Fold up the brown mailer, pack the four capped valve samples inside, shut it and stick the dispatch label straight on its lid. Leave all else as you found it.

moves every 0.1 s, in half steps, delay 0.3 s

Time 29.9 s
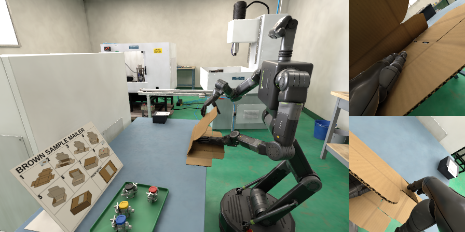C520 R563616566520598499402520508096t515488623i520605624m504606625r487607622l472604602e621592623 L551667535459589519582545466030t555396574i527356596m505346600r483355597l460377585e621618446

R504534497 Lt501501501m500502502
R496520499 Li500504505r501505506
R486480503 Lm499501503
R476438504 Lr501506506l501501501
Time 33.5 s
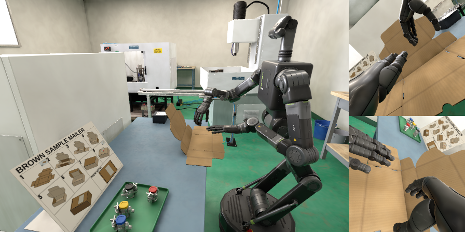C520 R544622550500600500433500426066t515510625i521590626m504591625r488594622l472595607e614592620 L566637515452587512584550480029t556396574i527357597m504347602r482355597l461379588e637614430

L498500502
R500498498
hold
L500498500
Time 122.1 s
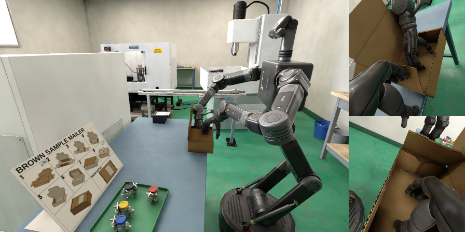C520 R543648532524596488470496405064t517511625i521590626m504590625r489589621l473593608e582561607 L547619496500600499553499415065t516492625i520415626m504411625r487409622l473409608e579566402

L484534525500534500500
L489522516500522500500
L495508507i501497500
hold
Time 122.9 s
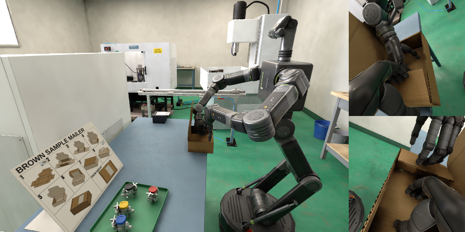C520 R543648532524596488470496405064t518511625i521590626m504590625r489589621l473593608e582561607 L542626504501600497522497402069t515495624i522411625m504412625r487411622l473409609e573568409

L498534502509504502500t501481499i500511500m500506500r500504500l500504500
L498532500507506503500t501480497i500512499m500508499r500507500l500507500
L498534500504510501500t501502500i500501500m500502501r500502500l500501500
L498534502504510499500t502498500i500501500r500505500l500503500
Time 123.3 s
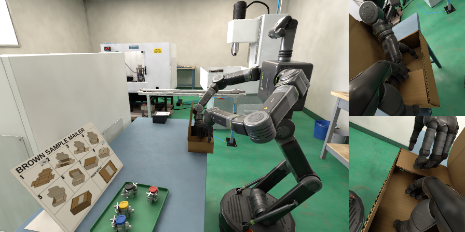C520 R543648532524596488470496405064t518511625i521590626m504590625r489589621l473593608e582561607 L542632504500600501519501402058t515488624i521417626m504414625r487413622l473411609e574571409

L498532502502510500500t502489499i500505500m500502500r500506500l500506500
L498524498500510500500t502480498i500510499m500504500
L499518496500510498500t501485498i500505499m500502499r500502500
L500518498498512498500t502483498i500507499m500505500r500503499l500504500
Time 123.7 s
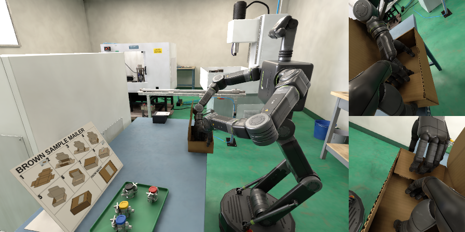C520 R543648532524596488470496405064t517511625i521590626m504589625r489589621l473593608e582561607 L542638504499600505513505401053t514488624i521422625m504417625r487419622l473417610e575573410

L498516500498512498500t502484497i500508498m500505499r500504499l500505500
R510522508 L498516500498510500500t502484498i500509499m500505500
L498514500498510500500t501483497i500509499m500505500l500504500
L496510501498508498500t501483496i500508499m500504500r500502500
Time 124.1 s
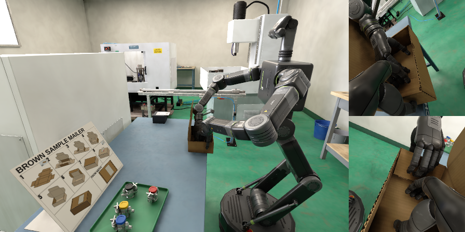C520 R543648532524596488470496405064t517511625i521590626m504589625r489589621l473593608e582561607 L541642502500600504505504400039t515479624i521429625m504422625r487423621l473424609e575574411

L494506501498506498500t501481495i500508498m500505499l500504500
L492504503t501481495i500508498m500505499r500502500l500504500
L492502503498504500500t500481495i500508498r500502500
L490502502t500480494i499509498m500503500l500503500
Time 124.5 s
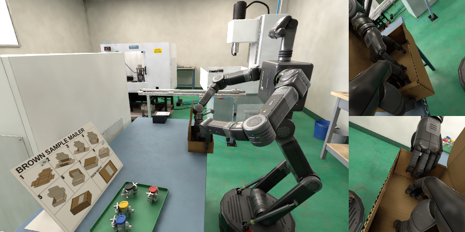C520 R543648532524596488470496405064t517511625i521590626m504589625r489589621l473593608e582561607 L541644501500600503499503400026t516473623i521436624m504428624r487426621l473428609e574574412

L488504500498504500500t499479493i499511497m500503499r500502500
L484504501t499478493i499513496m500504499r500502500l500502500
L484504499496502503500t498478493i499515496r500502500
L484502499496502503500t498477492i499516495m500505499r500502500l500502500
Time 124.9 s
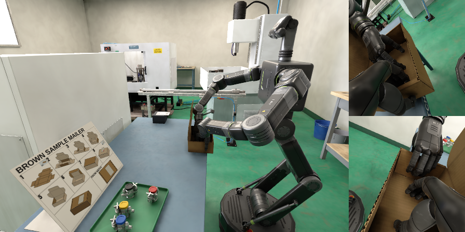C520 R543648532524596488470496405064t517511625i521590626m504590625r488589621l473593608e582561607 L540644500501600502496502400022t517470623i521435624m504432624r487429621l473432609e573574413

L486498499t498475491i499517495m501506499r500502500
L486494499t498475490i499518494r500503500l500502499
L487490498e495488497
L489486498t497475490m500506498r500503500
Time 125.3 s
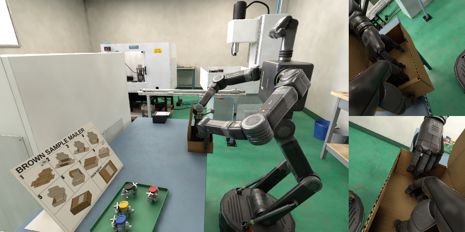C520 R542648533524596488469496405064t517511625i521590626m504590625r488590621l473593608e582561607 L539644500501600500494500400020t518469623i521436625m504433624r487431621l473434609e573574413

L489482498t498474490i500519494m500507498r501503499l501501500
L491482498
Li499520493m500508497r501504499
Lt499476490i498519493m500508497
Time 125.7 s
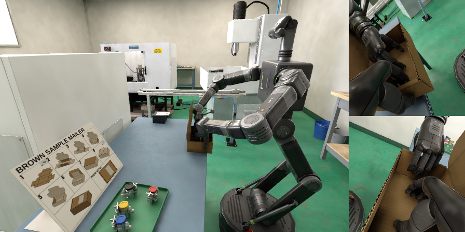C520 R542648533524596488469496405064t518511625i521590626m504590625r488590621l473593608e582561607 L539643500501600500494500400019t516468623i520436625m504433624r487431621l473434609e572573413

hold
hold
Lt501479491i500513495m500502500r499501500l499500500
hold
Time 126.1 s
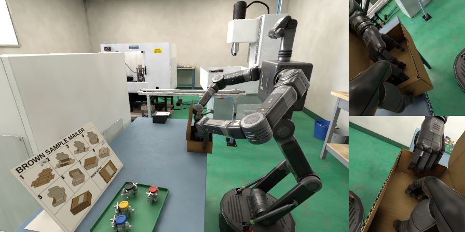C520 R542648533524596488469496405065t518510625i521590626m504590625r488589621l473593608e582561607 L538643498501600499494499400007t514463622i520443624m504439623r488435620l474435609e572573412

Lt501478491i500514495m500503500r500501500
L495488507t501479491m500504499r500501500l500501500
L495492507t500481492
L497498507t500482493i498512495m500503499
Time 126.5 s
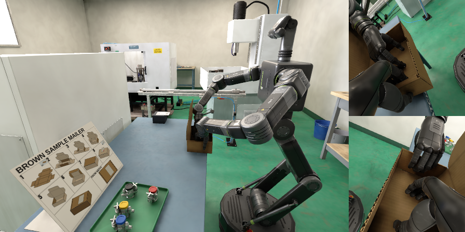C520 R542648533524596488469496405065t518510625i521590626m504590625r488589621l473593608e582561607 L538643498501600499494499400005t514462622i521444624m504440623r487436620l473435609e572572412

L497504507t500483494i498511496
L497510507t500483494
L497514505t500484494i499510496m500501500
L497518505
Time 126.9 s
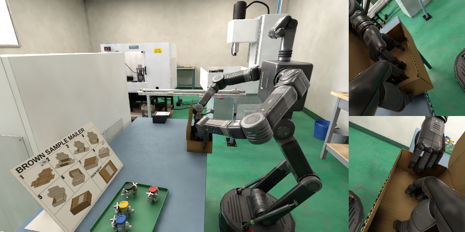C520 R542648533524596488469496405065t518510625i521590626m504590625r487589621l473593608e582561607 L538643498500600500494500400005t514462623i522444624m504441623r488437620l473436609e572573412

L497522505i499508497
L499522504
L499518504
L501512504
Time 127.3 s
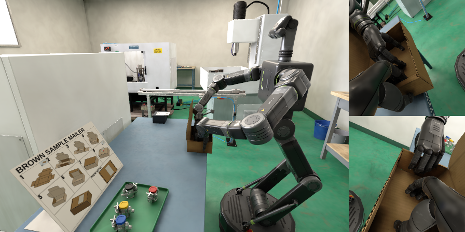C520 R542648533524596488469496405065t517510625i521590626m504590625r488590621l473593608e582561607 L538644499500600500495500400005t513463623i521445624m504441623r488437620l473436609e573574413

hold
Lt503485495m500502499
Lt504481493i499510496m500503499
R509514506502500498500t498493500i500501500m500501501r500502500l500501500 L499506504t505477490i499513495m500504498r500501500
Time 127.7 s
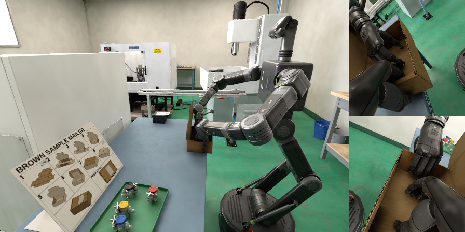C520 R542648533524596488469496405065t517510625i521590626m504590625r488590621l473593608e582561607 L537646499500600500495500400005t512463623i521445624m504441623r488437620l473436609e573574413

R509506506502502500500 L499504506500502500500t504479492i499510496m500503499
R508500509503504504500t498489500i500504500m500504501r500504500l500503499 L497500507t504484494i499508497m500502499
R508496509503506506500t499494499i500501499m500501500r500501500l500501500 L497498507500502500500t502490496i499505498m500501499
R510496512508512511500t499495500i500502500m500502500r500502500l500502499 L497496505t501496499i500502500m500501500
R513496514511518516500t500501500i500499500m500499500r500499500l500499500 L499494504t500501500i501500500m500501500r500499500
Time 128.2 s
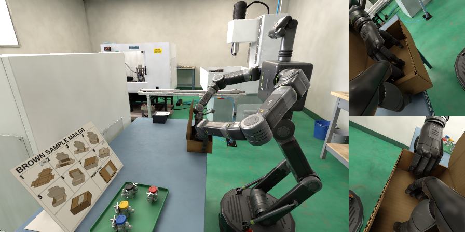C520 R543648533522597489467497405073t515504625i521591626m504592625r488592621l473593608e582560608 L537646499500600500494500400005t513463623i521445624m504441623r488438620l473436609e573574414

R517498515512520518500t500501500m500499500 L498492502t500501500i501500500m500499500r500498500l500498500
R519498513511520516500t500502500i500498500m500498500r500498500l500498501 L500488502500502500500t500499499i500501499m500501499r500499500l500499500
R516498511508516513500t500503500 L500486502t500499499i500500499m500500499r500499500l500499500
R510500508506512511500t500511501i500495501m500496500e481452463 L500484500t500503500i500497500m500496500r500496500l500496500
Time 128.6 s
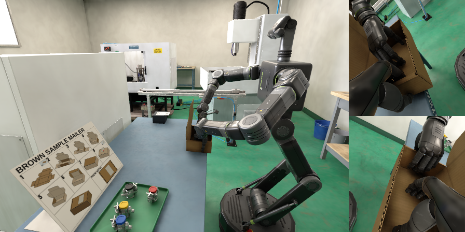C520 R544648536511599494457499410076t515502625i521592626m504592625r488593621l473594607e580549609 L536645500500600500493500400008t512465623i522443625m504440624r488437620l473436609e572574414

R508504509506510509500t501517500i500492500m500494500e493488485 L502484500t501503501i500494500m500497501r500498500l500499500
R506508513507508507500t500498500i500501500m499500500e500500500 L502476502t502509501i499488500m500491501r500493501l500494500
R506512509t500491499i500504499m500502500e500508500 L503466504502500500500t502508501i500490501m500493502
R503516504t499486499m500503500e500518500 L500444502506500501500i500494501r500497501l499496500
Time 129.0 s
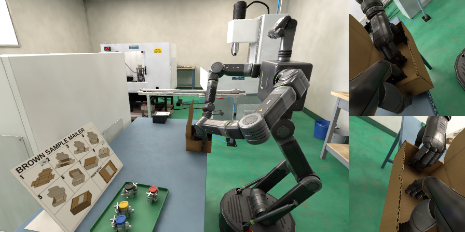C520 R546648538502600498448499415061t515511625i521587626m504588625r488591621l473592608e575537602 L536643500500600500492500400013t513467623i522440625m504438623r488434620l473432609e572573414

R505522503500500500500t499488499m500503500e500518498 L502422500508500501500
R505522505t498488499m500504501 L500434500506500499500t501502500r500501500
R507522505t498487499m500506501 L500470502
R507522507t498487499
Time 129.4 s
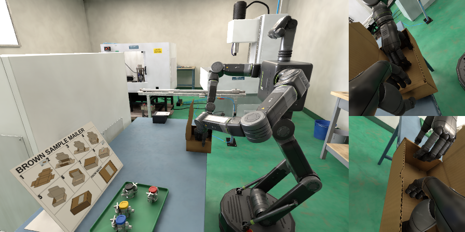C520 R546649538500600500446500416065t516509624i521590625m504587625r488591621l473592608e575537601 L536631500500600504492504400029t514474624i521431626m504431625r488429622l473428609e572569411

Rt498488499m499507501
Rt498488499m499508501
Rt498489499
Rm499508502 L499500504
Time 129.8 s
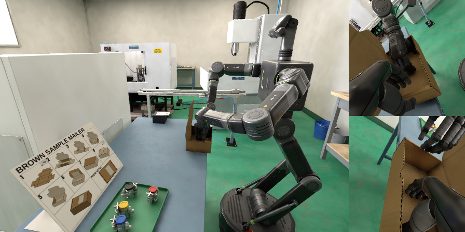C520 R546649538500600500446500416070t516504624i521590625m504588624r488591621l473592608e575537601 L537628500501600505492505400030t515476624i521431626m504431625r488430621l472428609e572567410

Rt500501501i500498501m500504502
Rt501510501i500495500m500501501 L499500504
Rt501518502i500492501m500499501
Rt502526501i500488501m500496501
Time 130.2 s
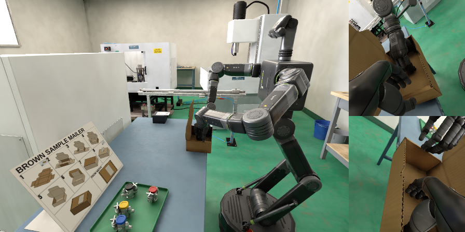C520 R546649539499600499447499415080t514495624i521592625m504589624r488591621l473592608e576538602 L537628500501600505492505400030t515476624i521431626m504431625r488430621l472428609e572568410

Rt502529500i500486500
Rt502526500i500487500 L495498495500498500500t500497500i500503500m500503500r500503500l500503500
Rt501520500i500491500 L488492480500492500500t500495499i500504499m500501499
Rt501514499i500498500m500498500 L479488463500486500500t500501500i500501500m500501500l500502500
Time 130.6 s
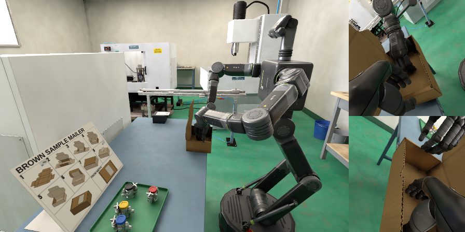C520 R546649539499600500447499415072t514502625i521588626m505589625r488591621l473592608e575537601 L537628500501600505492505400030t515476624i521431626m504431625r488430621l472428609e572568410

Rt501508500i500501500m500499500 L476486458500484500500t500497500i500503500m500504500r500504500l500503500
Rt501504500i500502500m499500500 L476486458500484500500t500498501i500504501r500505500l500505500
Rt501501500i500503500m499501500 L476484458500484500500i500505500m500505500r500505500l500505500
Rt501499500i500504500 L476486456500484500500t500497500i500506499m500505500r500505500l500505500
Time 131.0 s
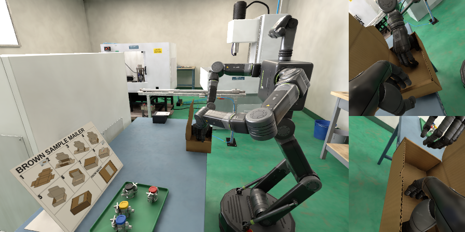C520 R546649539500600500447500415063t515508625i521585625m505588625r488591621l473592608e575537601 L533626494500600505501505400025t515474624i521434625m504433625r488433622l472431609e574566406

Rt501498500 L476486456500484500500t500496500i500504499m500504500r500504500l500504500
Ri500505500 L472486460500484500500t500496500i500505500m500505500r500505500l500505500
Rt500497500 L460486471500488500500t500496500m500504500
L442486482502492500500t500496500i500504500m500505500r500505500l500505500
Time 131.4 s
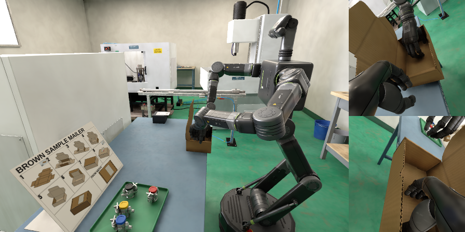C520 R546649539500600500447500415064t515508624i521584625m504588625r488591621l473592608e575537601 L528623484499600505513505401014t515469624i521440625m504440625r488440622l472438609e579563401

Rm500502500 L420488498504496499500t499495500i500505500m500505500r500505500l500505500e463506533
L409490513t499495500i500505500m500505500r500505500l500505500e452506548
Rt501497500i500506500 L420490527502500502500t500495500i500505500m500504500l500504500e453508553
Rm500502501 L443490541t500495500r500502500e459506552
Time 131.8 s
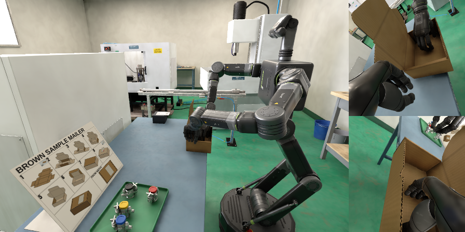C520 R546649539500600500447500415064t514507624i521584625m504588625r488591621l473592608e575537601 L516620480499600507519507402004t515464624i521445625m504445625r488446622l472443609e576562403

Rm500501501 L468492559t500498499e466504547
L495494560500498502500t501489496i499507497m500503498
L524498532500490502500t503478491i498512495m500506497
L545504502500482500500t503480492
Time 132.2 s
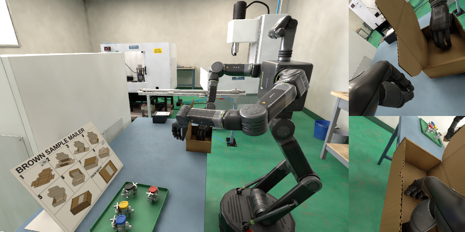C520 R546649539500600500447500415065t515507624i521584625m504589625r488591621l473592608e575537601 L503619488499600509519509402000t515460625i521449626m504449625r488449622l472447609e567564414

L551508491500478500500t502490497i499506498m500502500
L548508495500474500500t501500500i501503499m500500501
L543508502500468500500i501503499
L540506507502464502500t501499499m500500499
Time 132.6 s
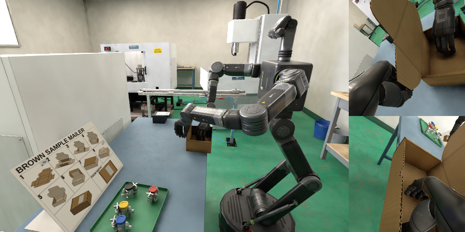C520 R546649539500600500447500415065t515507624i521585625m504589625r488591621l473592608e575537601 L510619491497600508530509405000t514456623i520448626m504450625r488449622l472447609e570563409

L538502509504464501500m500501499
L537500512507464503500
L533498516509466506500
L530494521512466512500
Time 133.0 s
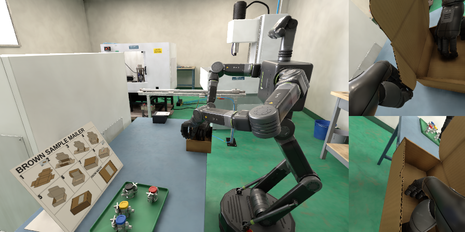C520 R546649539500600500447500415066t515507624i521585625m504589625r488591621l473592608e575537601 L519620491494599509552510416000t514458624i521448626m504450625r488449622l472447609e576562403

L527492524513468514500
L523492524513468516500t501497499e523540502
L519494525513470516500e522546508
L515492526513470518500
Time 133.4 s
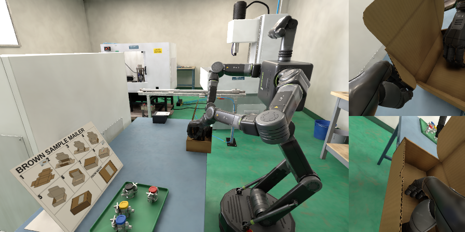C520 R546649539500600500447500415066t515507624i521586625m504589625r488591621l473592608e575537601 L525620494484598514570521432000t514458623i521449626m504451625r488449622l472447609e582568400

L513492524511468518500
L511494526512470522500
L505496530513480526500
L502498534514488530500
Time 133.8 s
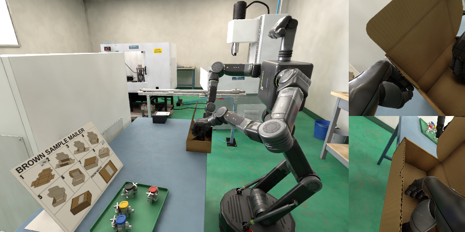C520 R546649539500600500447500415066t515507624i521586625m504589625r488591621l473592608e575537601 L528618499469593519580536452000t514458623i521449626m504451625r488449622l472447609e587579403

L500500535514492534500
L497500537514496534500e532552533
L481498538512500530500e518540533
L468498538511502528500e508534535
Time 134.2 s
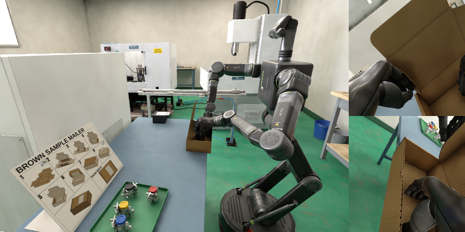C520 R546649539500600500447500415066t515507624i521586625m504589625r488591621l473592608e575537601 L528617505448582524575557466000t514458623i521449626m504451625r488449622l472447609e594592409

L464498535510504523500
L463500533510506519500
L464500527506504513500
L465504521504504509500
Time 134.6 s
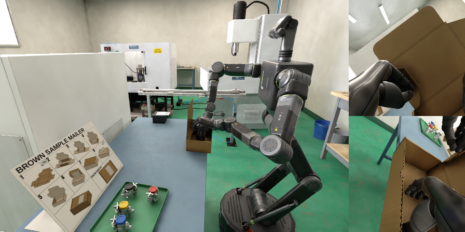C520 R546649539500600500447500415066t515507624i521586625m504589625r488591621l473592608e575537601 L523616513433567532561574471000t514459624i521450625m504451625r488449622l472447609e596599416

L467504518503504508500
L478504512
L503502495499498496500t501497499
L531500480494496491500
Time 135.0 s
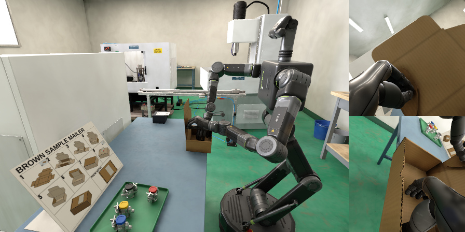C520 R546649539500600500447500415066t515507624i521586625m504589625r488591621l473592608e575537601 L516616518429560537554580472000t514459624i521450625m504451625r488449622l472447609e595602422

L546500471492494487500
L543500470493494485500e508480464
L537498467492496481500i500501499
L530498462490498479500
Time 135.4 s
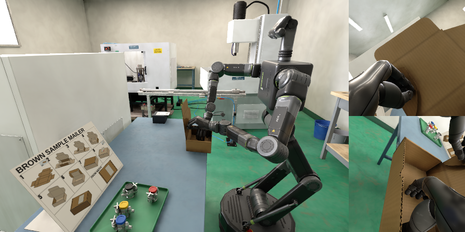C520 R546649539500600500447500415066t515507624i521586625m504589625r488591621l473592608e575537601 L521616514432565534558576472000t514459623i521449626m504451625r488449622l472447609e597600418

L523500457487498476500
L516500452487500474500
L507496450487500472500
L501494453487500476500
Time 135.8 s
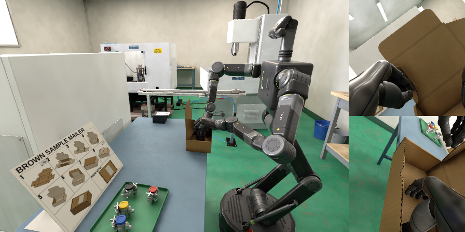C520 R546649539500600500447500415066t515507624i521586625m504589625r488591621l473592608e575537601 L528616506441576527569565468000t514458623i521448625m504451625r488449622l472447609e597594409

L499496474493500485500
hold
Li500503500
hold
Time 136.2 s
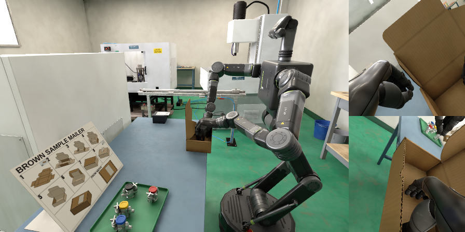C520 R546649539500600500447500415066t515507624i521586625m504589625r488591621l473592608e575537601 L530616496455587521579550464000t514458623i521448625m504451625r488449622l472447609e594584402

hold
R507504505500504498500 L511502506494504491500
R505484507498506498500 L526504507490508481500t500498500i499501499m500499500r500499500l500499500
R503456504494504499500t500498500 L532504508488510478500t500503500i500495500m500495500r500495500l500495500
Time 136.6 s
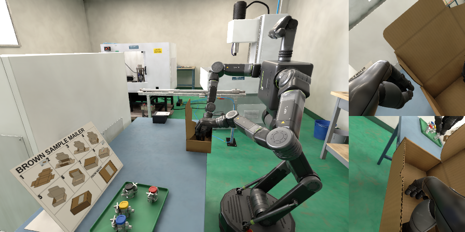C520 R546649539500600500447500415066t515507624i521586625m504589625r488591621l473592608e575537601 L530616496455587521579550464000t515458623i522449626m504451625r488449622l472447609e594584402

R502456502t500498500i500501500 L532504508488510480500t500507500i500497499m500490501r500493500l500494500
L523500506494506487500t501507500i501490500r500492500l500494500
R504496499 Li500492500l500495500
Lt501502501i499494500
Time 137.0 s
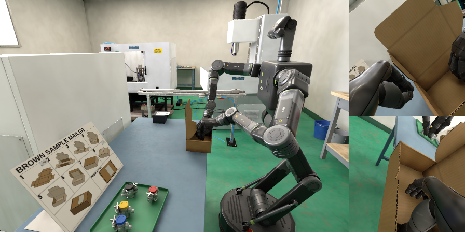C520 R546643540500600498444498417071t515504624i521590625m504590625r488591621l473592608e576532604 L536618498469594516582535455000t514462624i521448626m504446625r488445622l473443609e591581402

Li499498500m500499500l500497500
R500478502 L506498501497502496500t500502501i500497500m500497500r500497500l500497500
R500462502498500500500 L515500503495504493500t500502500l500497500
R500470502 L515500503i500498500r500498500
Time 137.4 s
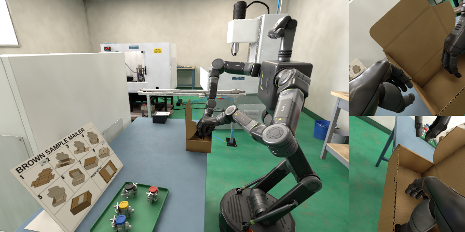C520 R546642539500600498444498417072t515503624i521590625m504590625r488591621l473592608e576532603 L537618498471594516583533454011t515467624i521441625m504440626r488440622l473438609e590580402

R502490500
L504498501500500498500
hold
hold
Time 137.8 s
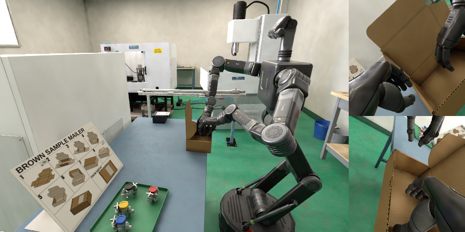C520 R546637539500600497444497417072t515503624i521590625m504590625r488591621l473592608e577527604 L539618498475596514583529452015t515468624i521438626m504438626r487437622l473435609e589580402

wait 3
L502498500
R502496502
hold
hold
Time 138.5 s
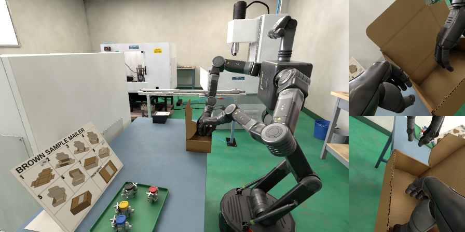C520 R546637539500600497444498417072t515503624i521590625m504590625r488591621l473592608e577527604 L539618498475596514583528452016t515469624i521438625m504438626r487437622l473435609e589580402

hold
R500468500498500500500 L509498502497502496500
R500462500 L515500503495504493500
R500478500 L513498502497502494500
L506498501
